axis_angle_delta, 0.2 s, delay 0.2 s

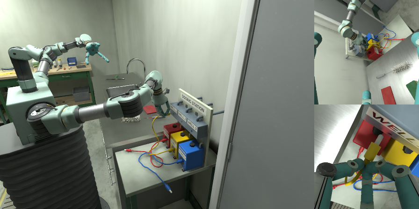R 634 -273 1079, 23 -6 -97, -25 -97 0, 0, tips 0 -13 145, 5 5 143, -2 2 146. L 446 197 1391, 2 -93 -38, -89 16 -43, 142, tips 0 82 147, 71 -41 147, -71 -41 147. Base. Camera 51 -1006 1580, 54 73 -42, 80 -60 -2

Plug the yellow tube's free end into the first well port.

right position: 0.4 -1.4 -0.3; gripper: 1.3; thumb: 0.0 1.8 -1.0; index: -1.6 -1.2 -1.4; middle: 2.4 -1.5 -2.2
left position: 0.0 0.0 0.0; rotation: 0.54 -0.84 0.07 0.1
base: 0.0 0.0 0.0
